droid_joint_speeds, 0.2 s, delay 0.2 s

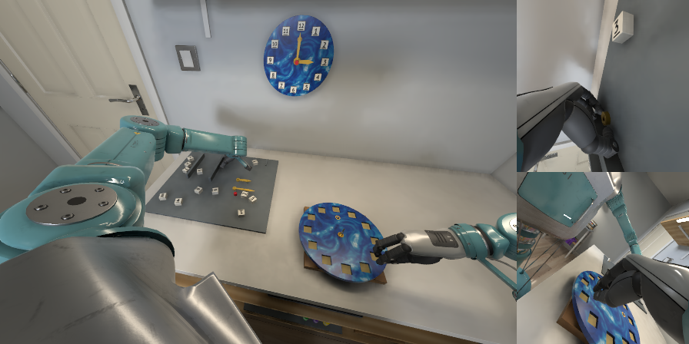R joints 79 16 -72 58 128 -87 -90, 486 -14 80, -24 33 -91, -53 74 41, 0, tips 15 41 124, 22 51 126, 4 50 125. L joints 80 71 -95 83 32 -74 57, 473 638 9, -37 49 -79, -80 -60 -1, 18, tips 16 -19 106, 18 -62 108, 7 -43 74. Torso joints 239. Base. Head 47 41. Camera 154 61 502, 52 55 -66, 73 -68 0

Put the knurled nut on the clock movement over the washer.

[0.00, 0.00, 0.00, 0.00, 0.00, 0.00, 0.00, 1.00, 0.000, 0.000, 0.000, 0.000, 0.000, 0.000, 0.000, 0.000, 0.000, 0.00, 0.00, 0.00, 0.00, 0.00, 0.00, 0.00, 0.84, 0.000, 0.000, 0.000, 0.001, 0.009, 0.000, 0.000, 0.000, 0.000, 0.000, 0.000, 0.000, 0.00, 0.00, 0.00]
